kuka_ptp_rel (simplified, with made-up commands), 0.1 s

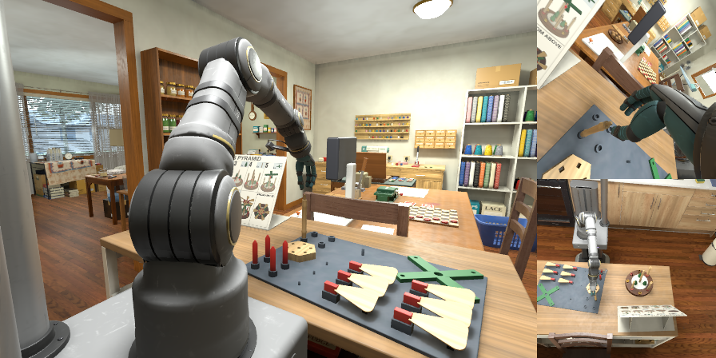R joints -26 35 -18 76 -6 36 26, 631 117 1035, 0 0 -100, 99 -14 0, 29, tips 12 18 104, 20 60 105, 6 60 105. Torso joints 579. Base. Camera -148 -237 1190, 84 53 -16, 53 -85 0

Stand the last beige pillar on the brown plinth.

PTP_REL {A1 -0.01, A2 0.08, A3 -0.01, A4 0.11, A5 -0.01, A6 -0.18, A7 0.04}
